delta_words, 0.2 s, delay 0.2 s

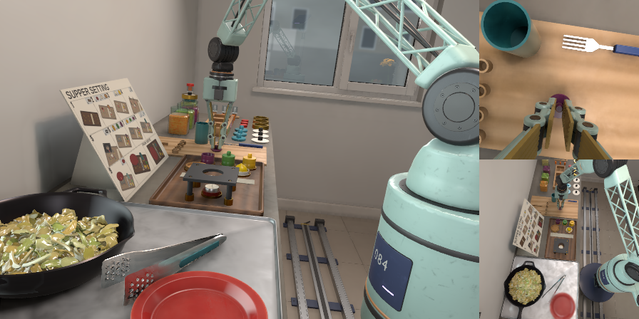R -58 341 1365, 0 100 0, 100 0 -6, 13. Base. Camera 385, 2 28 96, 100 -9 0

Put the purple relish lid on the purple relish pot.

R left 1 up 11 near 1 close 5 B500500500
